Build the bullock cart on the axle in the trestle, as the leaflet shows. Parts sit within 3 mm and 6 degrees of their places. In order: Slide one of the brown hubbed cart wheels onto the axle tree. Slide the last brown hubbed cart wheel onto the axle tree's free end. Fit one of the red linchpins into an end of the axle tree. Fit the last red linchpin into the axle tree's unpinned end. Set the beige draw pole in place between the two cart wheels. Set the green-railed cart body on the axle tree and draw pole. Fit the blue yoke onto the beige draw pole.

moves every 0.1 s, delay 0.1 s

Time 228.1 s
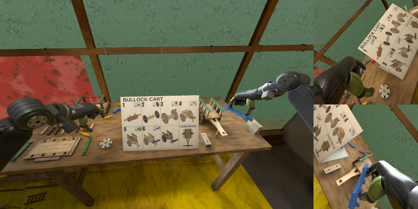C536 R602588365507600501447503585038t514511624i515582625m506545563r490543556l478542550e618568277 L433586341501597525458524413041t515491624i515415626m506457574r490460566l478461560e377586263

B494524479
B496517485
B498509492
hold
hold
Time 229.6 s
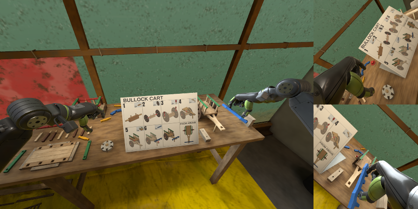C536 R600590365494600505468493595038t514511624i515582625m506545563r490543556l478542550e620572271 L433586341501597525458524413041t515491624i515415626m506457574r490460566l478461560e376586263

R498508500503516509500
R497508499503515509500
R497509499503515510500
R498509499502516510500
R498509499502516510500
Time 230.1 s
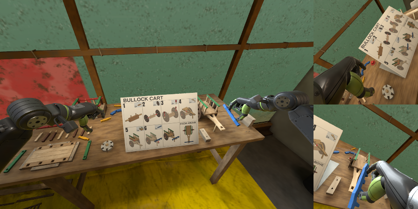C536 R598594365478597514499485599038t514511624i515582625m506545563r490543556l478542550e623576264 L433586341501597525458524413041t515491624i515415626m506457574r490460566l478461560e376586263

R498509499503516510500
R498510499503516510500
R498510499502516509500
R498510499502516509500
R498509499502516510500
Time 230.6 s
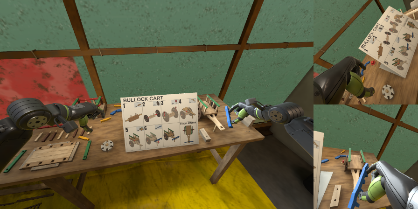C536 R597599365467591527532484594038t514511624i515582625m506545563r490543556l478542550e624580258 L433586341501597525458524413041t515491624i515415626m506457574r490460566l478461560e376586263

R498509499502516510500
R497510499503516510500
R497510499503516509500e498509495
R498510498502516509500
R498511498502516510500
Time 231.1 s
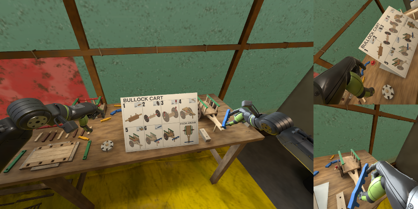C536 R596604366462582542561488579038t514511624i515582625m506545563r490543556l478542550e624585255 L433586341501597525458524413041t515491624i515415626m506457574r490460566l478461560e376586263

R498510499503516510500
R498510499503516510500
R498510499502516510500
R498510499502515509500
R498510499502516509500
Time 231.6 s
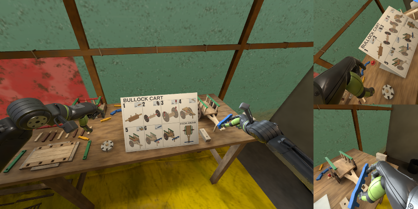C536 R596609365462573557583499556038t514511624i515582625m506545563r490543556l478542550e620593254 L433586341501597525458524413041t515491624i515415626m506457574r490460566l478461560e376586263

R498510499503516510500
R498510499503516510500
R498510499502515509500
R498509500502513508500e488512505
R498508500502512507500e490509504
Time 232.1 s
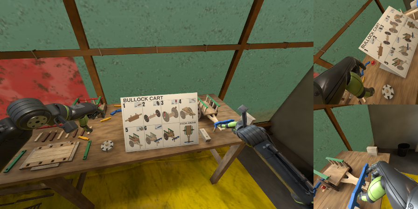C536 R595613365469564571594513530038t514511624i515582625m506545563r490543556l478542550e613603255 L433586341501597525458524413041t515491624i515415626m506457574r490460566l478461559e376586263

R499508499501509505500
R499508499501506503500
R499505500500503502500
R499502500500501501500
hold
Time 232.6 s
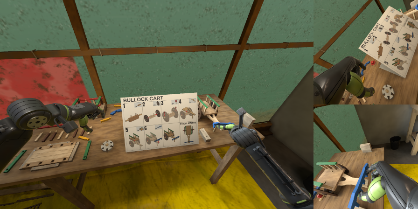C536 R595617365474559576596521516038t514511624i515582625m506545563r490543556l478542550e609607256 L433586341501597525458524413041t515491624i515415626m506457574r490460566l478461560e376586263

hold
hold
hold
R500501501
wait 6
R499501500
R499503501501501500500
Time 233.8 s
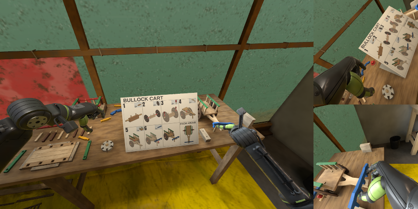C536 R595617366474559576596521516038t514511624i515582625m506545563r490543556l478542550e608607256 L433586341501597525458524413041t515491624i515415626m506457574r490460566l478461560e376586263

R500505502
R500505502501501500500
R500504502501501500500
R499505501
R500504500
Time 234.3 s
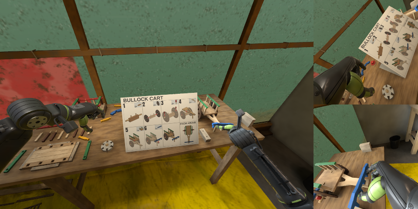C536 R595619367475558578597521515038t514511624i515582625m506545563r490543556l478542550e607608256 L433586341501597525458524413041t515491624i515415626m506457574r490460566l478461559e376586263

R501502500
R502501500
R501500501
R501500501
R500501501501500499500
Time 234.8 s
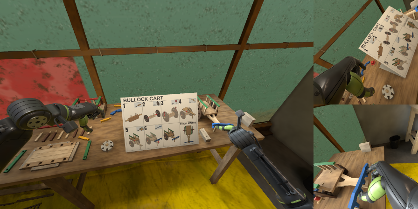C536 R596620367476558578597521515038t514511624i515582625m506545563r490543556l478542550e607608256 L433586341501597525458524413041t515491624i515415626m506457574r490460566l478461559e376586263

R499502501504500497500
R498503500507500495500
R498503499509500494500
R498504499511500493500
R498505499511500493500
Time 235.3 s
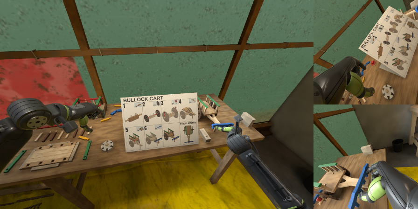C536 R596620367480551584598511517038t514511624i515582625m506545563r490543556l478542550e606610253 L433586341501597525458524413041t515491624i515415626m506457574r490460566l478461559e376586263

R498505499510500493500e496507490
R498505499507500495500
R499505499504500497500
R499505500
R499504500500500500500
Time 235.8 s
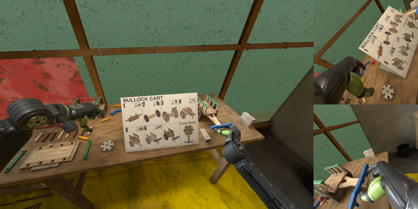C536 R595622367484540590598500517038t515511624i515582625m506545563r490543556l478542550e604614249 L433586341501597525458524413041t515491624i515415626m506457574r490460566l478461560e376586263

R499503500
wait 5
Rt501515499i501485499
Rt501500500i500499500
R500501500t500498500i500502500
Rt500496500i500504500
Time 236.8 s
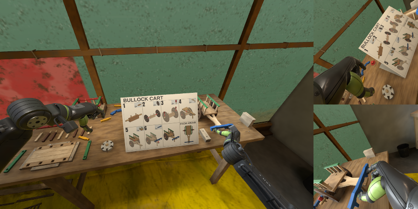C536 R595623367484541590598500517040t515509624i515583626m506545563r490543556l478542550e604614248 L433586341501597525458524413041t515491624i515415626m506457574r490460566l478461560e376586263

Rt500492500i500508500m500499503r500499502l500499501
Ri500508500m500499506r500496504l501498505
Rt500497500i500503500r500499505l500498504
Rt500501500m500500506r500499503l501498504
Rm500500505r500501504l500499504
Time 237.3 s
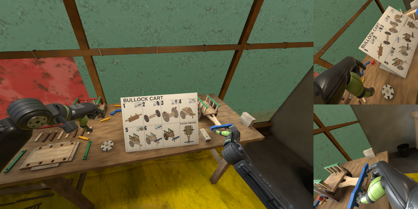C536 R595623367484541590598500517052t515501624i515592626m506544568r490540559l478540554e603614248 L433586341501597525458524413041t515491624i515415626m506457574r490460566l478461560e376586263

Rm500499505l501500504
Rr500501503
Rr500500502
Rl500500501
R501500496r500499501
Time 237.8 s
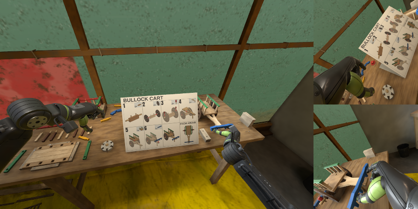C536 R595623367484541590598500517049t515503624i515591626m506543574r490541564l479539559e604614248 L433586341501597525458524413041t515491624i515415626m506457574r490460566l478461559e376586263

R502500489r500499501
R503495483
R503487479
R507476479e519486484
R514466479e526477485
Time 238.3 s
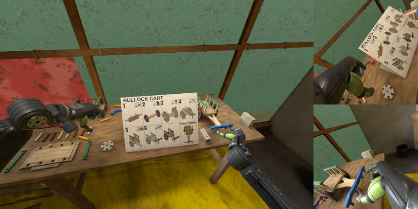C536 R597619359484541590598500517049t515503624i515590626m506543574r490540566l479539559e607613243 L433586341501597525458524413041t515491624i515415626m506457574r490460566l478461560e376586263

R520459479e529471485
R522457479e528467484
R520461482e525467485
R516469486
R509481492
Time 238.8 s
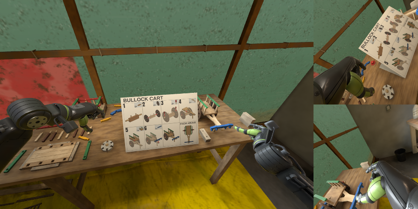C536 R607598348484541590598500517049t515503624i515590626m506543574r490540566l479539559e621597235 L433586341501597526458524413041t515491624i515415626m506457574r490460566l478461560e376586263

R504491497
hold
hold
hold
hold
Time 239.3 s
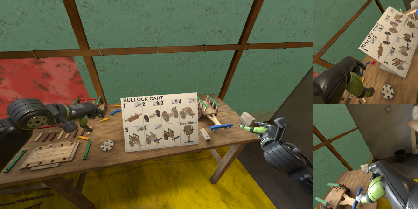C536 R609594346484541590598500517049t515503624i515590626m506543574r490540566l479539559e624593233 L433586341501597525458524413041t515491624i515415626m506457574r490460566l478461560e376586263

hold
hold
hold
hold
hold
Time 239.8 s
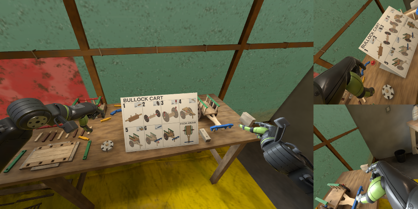C536 R609594346484541590598500517049t515503624i515590626m506543574r490540566l479539559e624593233 L433586341501597526458524413041t515491624i515415626m506457574r490460566l478461559e376586263

done
